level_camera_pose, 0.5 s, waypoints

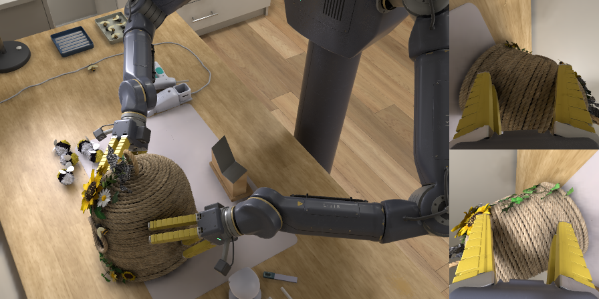R -242 954 740, -9 39 -92, 41 85 32, 110. L -123 952 577, -88 47 -1, -45 -86 -26, 110. Camera 1089, 0 75 67, 100 0 0
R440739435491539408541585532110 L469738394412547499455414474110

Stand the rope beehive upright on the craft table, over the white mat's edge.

R441740433491538408541586532110 L468740397411546500456414473110
